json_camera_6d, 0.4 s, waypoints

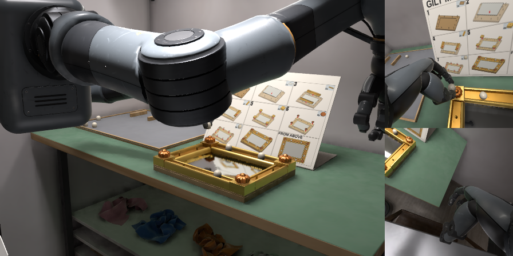R 289 15 614, -35 94 -3, 71 29 65, 28, tips 17 16 108, 27 77 109, 6 44 74, -13 40 66. L 46 -16 1223, 29 95 8, -24 15 -96, 6, tips 16 -30 123, 25 -60 125, 6 -45 64, -14 -43 57. Base. Camera 393, 1 -97 -25
{"right": {"position": [0.289, 0.015, 0.614], "rotation": [-0.614, -0.201, 0.763, 0.708, 0.286, 0.645], "gripper": 0.028, "thumb": [0.017, 0.016, 0.108], "index": [0.027, 0.077, 0.109], "middle": [0.006, 0.044, 0.074], "ring": [-0.013, 0.040, 0.066]}, "left": {"position": [0.046, -0.016, 1.223], "rotation": [0.925, -0.264, -0.275, -0.241, 0.153, -0.958], "gripper": 0.006, "thumb": [0.016, -0.030, 0.123], "index": [0.025, -0.060, 0.125], "middle": [0.006, -0.045, 0.064], "ring": [-0.014, -0.043, 0.057]}, "base": [0.000, 0.000, 0.000]}

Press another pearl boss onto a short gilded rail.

{"right": {"position": [0.289, 0.016, 0.614], "rotation": [-0.614, -0.202, 0.763, 0.708, 0.286, 0.646], "gripper": 0.028, "thumb": [0.018, 0.015, 0.107], "index": [0.027, 0.077, 0.109], "middle": [0.006, 0.044, 0.074], "ring": [-0.013, 0.040, 0.067]}, "left": {"position": [0.101, 0.005, 1.140], "rotation": [0.909, -0.245, -0.337, -0.310, 0.143, -0.940], "gripper": 0.000, "thumb": [0.018, -0.040, 0.121], "index": [0.024, -0.051, 0.122], "middle": [0.006, -0.045, 0.064], "ring": [-0.013, -0.043, 0.056]}, "base": [0.000, 0.000, 0.000]}
